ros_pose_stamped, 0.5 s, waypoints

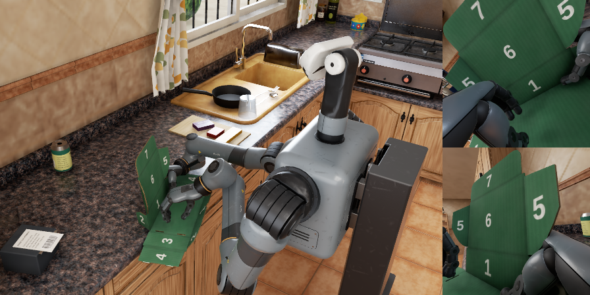R 625 -74 931, -28 81 -52, 72 53 45, 56, tips 18 10 122, 27 83 124, 6 83 125, -16 83 121. L 496 -7 940, 14 10 -98, -82 -54 -18, 31, tips 17 -23 123, 26 -71 125, 6 -71 124, -15 -71 121. Base. Camera -200 928 1866, 43 -75 -50, -85 -52 4
right_pose: {position: {x: 0.6245, y: -0.0738, z: 0.9308}, orientation: {x: -0.297, y: -0.819, z: -0.384, w: 0.307}}
right_gripper: {position: 0.0564}
right_thumb: {thumb_x: 0.0177, thumb_y: 0.0102, thumb_z: 0.1215}
right_index: {index_x: 0.0269, index_y: 0.0830, index_z: 0.1244}
right_middle: {middle_x: 0.0056, middle_y: 0.0832, middle_z: 0.1246}
right_ring: {ring_x: -0.0158, ring_y: 0.0833, ring_z: 0.1208}
left_pose: {position: {x: 0.4963, y: -0.0072, z: 0.9405}, orientation: {x: -0.878, y: 0.471, z: -0.039, w: 0.080}}
left_gripper: {position: 0.0314}
left_thumb: {thumb_x: 0.0167, thumb_y: -0.0228, thumb_z: 0.1233}
left_index: {index_x: 0.0257, index_y: -0.0708, index_z: 0.1248}
left_middle: {middle_x: 0.0056, middle_y: -0.0705, middle_z: 0.1244}
left_ring: {ring_x: -0.0147, ring_y: -0.0712, ring_z: 0.1213}
base: {forward: 0.0000, left: 0.0000, turn_left: 0.000}

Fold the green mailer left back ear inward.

right_pose: {position: {x: 0.6207, y: -0.0726, z: 0.9205}, orientation: {x: -0.298, y: -0.816, z: -0.385, w: 0.312}}
right_gripper: {position: 0.0681}
right_thumb: {thumb_x: 0.0104, thumb_y: -0.0016, thumb_z: 0.1196}
right_index: {index_x: 0.0272, index_y: 0.0834, index_z: 0.1245}
right_middle: {middle_x: 0.0056, middle_y: 0.0830, middle_z: 0.1246}
right_ring: {ring_x: -0.0155, ring_y: 0.0835, ring_z: 0.1208}
left_pose: {position: {x: 0.5028, y: -0.0107, z: 0.9359}, orientation: {x: -0.880, y: 0.467, z: -0.040, w: 0.078}}
left_gripper: {position: 0.0311}
left_thumb: {thumb_x: 0.0166, thumb_y: -0.0225, thumb_z: 0.1233}
left_index: {index_x: 0.0255, index_y: -0.0711, index_z: 0.1247}
left_middle: {middle_x: 0.0056, middle_y: -0.0706, middle_z: 0.1243}
left_ring: {ring_x: -0.0147, ring_y: -0.0713, ring_z: 0.1213}
